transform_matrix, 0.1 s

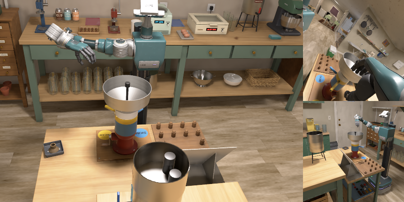R 342 -367 484, 17 36 -92, 39 83 40, 60, tips 15 9 124, 21 84 125, 4 84 125, -12 85 122, -27 87 109. Base. Camera 1783 -324 1209, -81 18 -56, 17 98 8
matrix: -0.906 0.388 0.171 0.342 0.424 0.832 0.357 -0.367 -0.004 0.396 -0.918 0.484; gripper: 0.060; thumb: 0.015 0.009 0.124; index: 0.021 0.084 0.125; middle: 0.004 0.084 0.125; ring: -0.012 0.085 0.122; little: -0.027 0.087 0.109
base: 0.000 0.000 0.000

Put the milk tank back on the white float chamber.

done
